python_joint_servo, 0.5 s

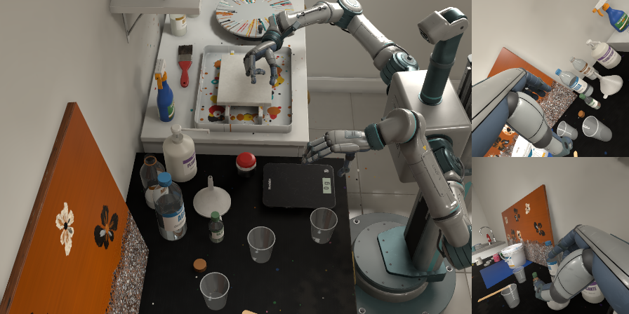R joints 114 66 90 106 -32 -35 33, 536 -66 272, -3 90 -44, 90 22 37, 25, tips 15 17 122, 15 77 123, 6 37 87, -8 31 78, -18 33 71. L joints 139 83 100 123 -58 -104 54, 424 279 293, 44 15 -88, -87 30 -39, 84, tips 15 2 122, 21 -97 121, 4 -97 123, -12 -98 120, -28 -97 101. Torso joints 583. Camera 706 1217 1448, -4 -65 -76, -100 9 -2
right.servo_j([1.982, 1.159, 1.574, 1.858, -0.560, -0.606, 0.572])
right.gripper.move(0.025)
right.move_thumb(0.015, 0.017, 0.122)
right.move_index(0.015, 0.077, 0.123)
right.move_middle(0.006, 0.037, 0.087)
right.move_ring(-0.008, 0.031, 0.078)
right.move_little(-0.018, 0.033, 0.071)
left.servo_j([2.418, 1.447, 1.745, 2.149, -1.007, -1.817, 0.937])
left.gripper.move(0.084)
left.move_thumb(0.015, 0.002, 0.122)
left.move_index(0.021, -0.097, 0.121)
left.move_middle(0.004, -0.097, 0.123)
left.move_ring(-0.012, -0.098, 0.120)
left.move_little(-0.028, -0.097, 0.101)
torso.move(0.583)

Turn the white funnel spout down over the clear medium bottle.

right.servo_j([1.764, 0.898, 1.380, 1.960, -0.521, 0.488, 0.023])
right.gripper.move(0.021)
right.move_thumb(0.015, 0.019, 0.122)
right.move_index(0.015, 0.074, 0.123)
right.move_middle(0.006, 0.036, 0.087)
right.move_little(-0.018, 0.033, 0.070)
left.servo_j([2.364, 1.729, 1.662, 2.350, -1.191, -1.196, -0.103])
left.gripper.move(0.085)
left.move_index(0.021, -0.097, 0.122)
left.move_middle(0.004, -0.098, 0.123)
left.move_ring(-0.012, -0.099, 0.120)
